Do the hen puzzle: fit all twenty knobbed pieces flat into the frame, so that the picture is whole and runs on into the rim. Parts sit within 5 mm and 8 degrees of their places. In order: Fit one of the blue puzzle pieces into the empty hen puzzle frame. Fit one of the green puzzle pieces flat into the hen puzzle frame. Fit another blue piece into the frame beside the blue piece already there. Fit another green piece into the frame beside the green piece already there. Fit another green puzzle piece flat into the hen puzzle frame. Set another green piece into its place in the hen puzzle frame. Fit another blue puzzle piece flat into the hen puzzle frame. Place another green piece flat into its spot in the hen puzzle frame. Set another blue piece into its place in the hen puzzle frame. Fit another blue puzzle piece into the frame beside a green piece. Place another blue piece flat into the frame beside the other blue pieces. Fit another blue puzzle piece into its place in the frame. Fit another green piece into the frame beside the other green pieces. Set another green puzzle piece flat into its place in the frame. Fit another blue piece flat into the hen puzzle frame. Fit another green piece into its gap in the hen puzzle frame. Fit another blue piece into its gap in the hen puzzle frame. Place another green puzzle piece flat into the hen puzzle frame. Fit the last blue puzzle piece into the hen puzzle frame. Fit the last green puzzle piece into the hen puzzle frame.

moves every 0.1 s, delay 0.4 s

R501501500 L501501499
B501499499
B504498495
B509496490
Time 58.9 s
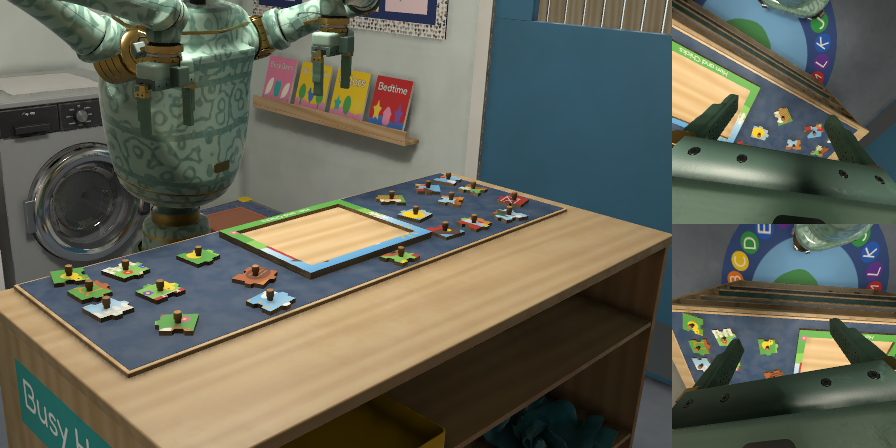C520 R423584619500600500549500587110e354514618 L502576689500600500550500587110e521528757

B513494486
B516492482
B520491478
B523489475
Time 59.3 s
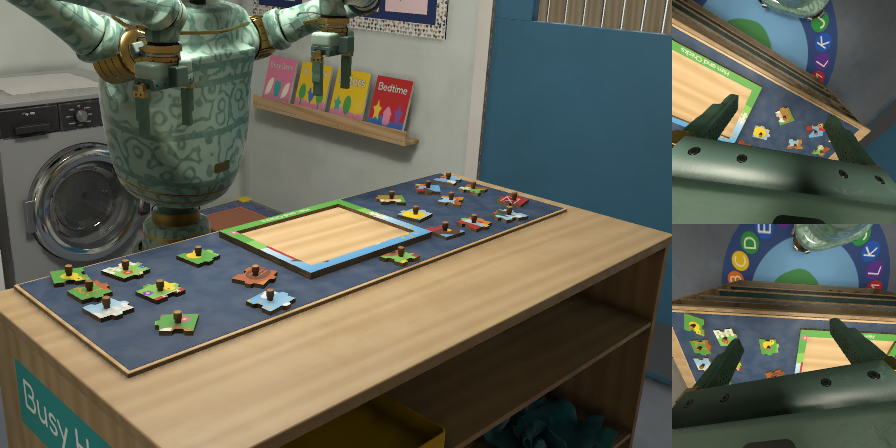C520 R422584617500600500551501586110e354514617 L502576686500600500551500586110e522528754

B525488473
B526487471
R499501500 B527487469
L501502500 B527487469
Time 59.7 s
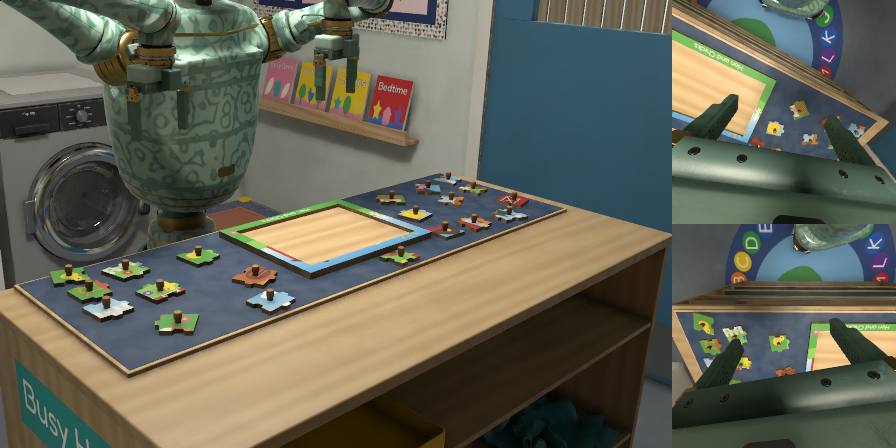C520 R421584609499600500555500583110e352514614 L504577673500600500556500583110e527528744

B526487471
B524487472
B523489474
B520490477
